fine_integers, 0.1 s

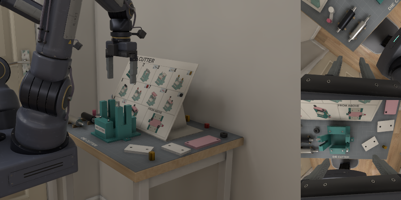R 368 -139 229, -1 0 -100, 1 -100 0, 110. L 327 205 175, 0 0 -100, -87 -49 0, 43. Base. Camera -352 -1029 422, 67 70 -23, 72 -69 1
36773,-13886,22872,-31383,-158,108,11000,32677,20529,17477,-27138,15791,33,4316,0,0,0

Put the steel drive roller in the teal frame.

38483,-18406,18929,-31416,-144,56,11000,33359,17161,12428,-24484,19673,38,4316,2,-9,0
